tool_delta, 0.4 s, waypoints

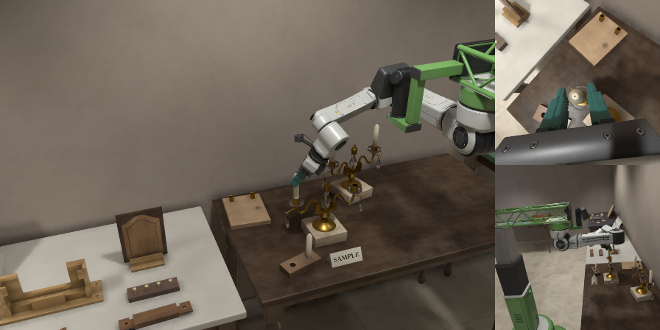R 148 897 1463, -50 84 23, 38 -2 92, 32. Base. Camera 1947, -1 49 87, 100 3 0

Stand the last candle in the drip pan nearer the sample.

R526498463500500500501
